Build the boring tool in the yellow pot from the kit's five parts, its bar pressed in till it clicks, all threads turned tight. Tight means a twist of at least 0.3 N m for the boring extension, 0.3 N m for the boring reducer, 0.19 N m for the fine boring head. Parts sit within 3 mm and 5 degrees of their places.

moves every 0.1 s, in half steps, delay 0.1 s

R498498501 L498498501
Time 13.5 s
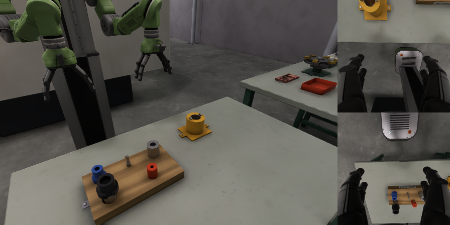C531 R414565396500600500584500554126t518426647i518574647m482574647r482426647e353518441 L485566442500600500416500446126t518574647i518426647m482426647r482574647e433521496

hold
Re500498500 Le502512499
R498500501
L498500501
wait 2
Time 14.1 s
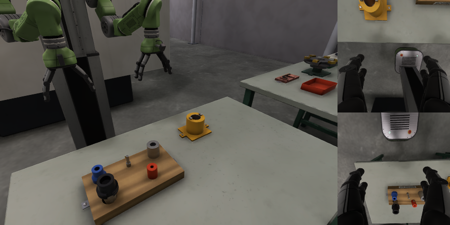C531 R414565396500600500584500554126t518426647i518574647m482574647r482426647e353518441 L485566442500600500416500446126t518574647i518426647m482426647r482574647e433523496

hold
B503497496
B512489484
B523477469
B533467455
B539460447
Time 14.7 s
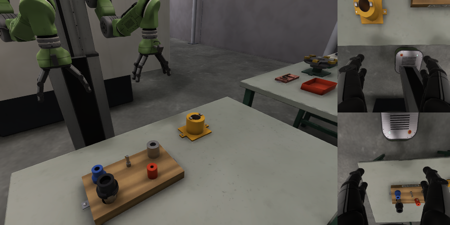C531 R407565389500600499587501549126t518426647i518574647m482574647r482426647e347518432 L481565430500600499413499450126t518574647i518426647m482426647r482574647e431523481

B542457443
B540458446
B534465454
B525475466
B513487481
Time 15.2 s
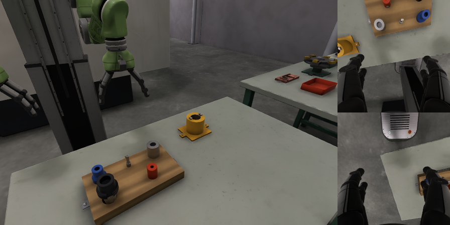C531 R380566354500600501594499533126t518426647i518574647m482574647r482426647e330518413 L460566382500600501406500467126t518574647i518426647m482426647r482574647e422523446

hold
hold
hold
hold
hold
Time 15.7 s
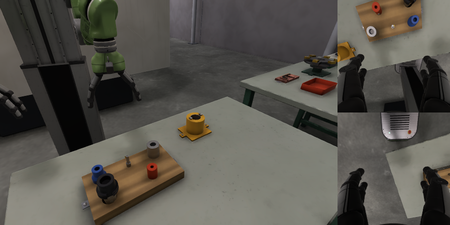C531 R378565355500600500595500531126t518426647i518574647m482574647r482426647e330518412 L458566381500600500405500469126t518574647i518426647m482426647r482574647e422523445

hold
hold
hold
hold
hold
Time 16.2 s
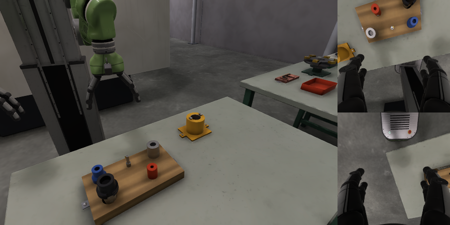C531 R377566353500600500595500531126t518426647i518574647m482574647r482426647e330518412 L457566379500600500405500469126t518574647i518426647m482426647r482574647e421523444

L501502496t500497500i500504500m500504500r500496500
L500504486t500491500i500509500m500509500r500491500
L498508477t500488500i500512500m500512500r500488500
L500510471t500489500i500511500m500511500r500489500
L501510469t500492500i500511500m500511500r500489500
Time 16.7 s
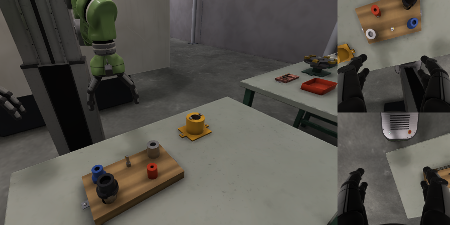C531 R377566353500600500595500531126t518426647i518574647m482574647r482426647e330518412 L458567376500600500405500469112t518564647i518436647m482436647r482564647e423523441

L501510469t500494500i500511500m500511500r500489500
L501512469498506499500t500495500i500511500m500511500r500489500
L501512469498514499500t500495500i500511500m500511500r500489500
L500512468500522500500t500493500i500511500m500511500r500489500
L500510468500528500500t500492500i500511500m500511500r500489500
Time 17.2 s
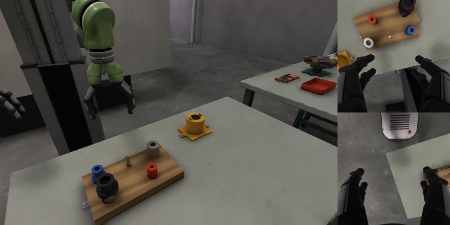C531 R377565354500600500595500531126t518426647i518574647m482574647r482426647e330518412 L459570368500600500403500475086t518554647i518452647m482452647r482548647e426524434

L500512468500534500500t500491500i500512500m500512500r500488500
L500512468497536501500t500491500i500505500m500505500r500495500
L501512469497538501500t500491500i500505500m500505500r500495500
L501510469498538499500t500492500i500504500m500504500r500496500
L502510468500538500500t500500499i500502500m500502500r500498500
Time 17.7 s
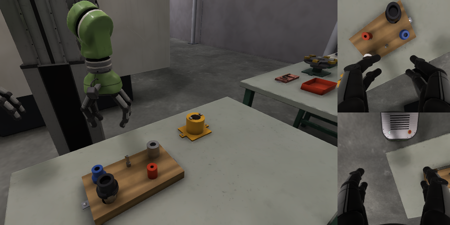C531 R377565353500600500595500531126t518426647i518574647m482574647r482426647e330518412 L459573360500600500400500503064t518542647i518463647m482463647r482537647e428525429

L501512467500536500500t500491499i500517497m500517497r500483497
L501512467500536500500t500498500i500501500m500501500r500499500
Re501498498 L501512469498538499500t500495500i500499500m500499500r500501500e509510472
L501510469498538499500
L500510468498538499500
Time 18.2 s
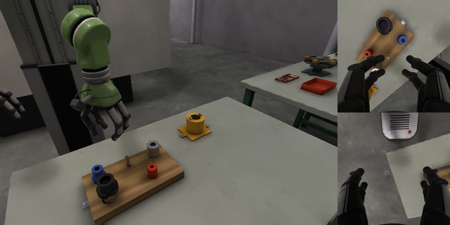C531 R377566353500600500595500531126t518426647i518574647m482574647r482426647e330518412 L460577350500600501408500539051t518535647i518468647m482468647r482532647e431527420

L501508467500538500500
L501512469500538500500
L501512469499536502500
L501512469497536501500
L501512469498538499500
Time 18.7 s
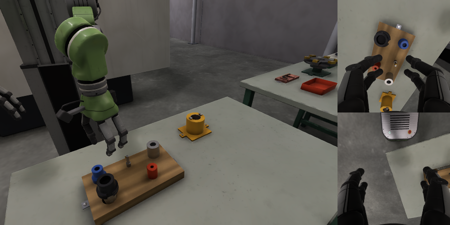C531 R377565353500600500595500531126t518426647i518574647m482574647r482426647e330518412 L460580342500600501426499567052t518534646i518467647m482467647r482533647e433526412

L500512468498538499500
L500512468500536500500
L500512468500532500500
L501512469498524499500
L500512471498518499500
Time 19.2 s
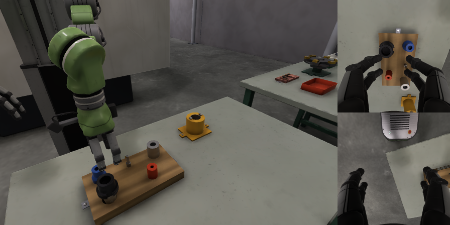C531 R377565353500600500595500531126t518426647i518574647m482574647r482426647e330518412 L460584333500600501450499587052t518534646i518466647m482466647r482533647e435524405

L501512474
L500510478
L502508487
L500502493
L498500499
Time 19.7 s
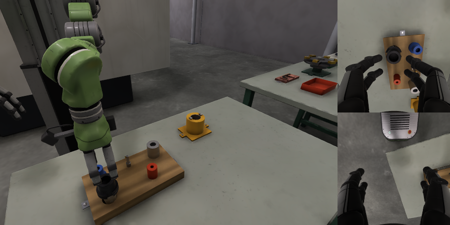C531 R377565353500600500595500531126t518426647i518574647m482574647r482426647e329518412 L461587327500600500455500589052t518534646i518466647m482466647r482533647e436522400

hold
hold
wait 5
L498498503
hold
hold
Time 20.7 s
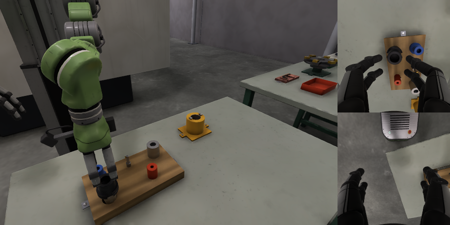C531 R377565353500600500595500531126t518426647i518574647m482574647r482426647e329518412 L461587327500600500455500589052t518534646i518466647m482466647r482533647e436523400

L499498502
Lt500498500i500503500m500503500r500497500e502486497
L499504502t500495500i500505500m500505500r500495500
L498510503500498500500
L497524505500494500500t500495500i500505500m500505500r500495500
L496530502499492502500t500495500i500505500m500505500r500495500
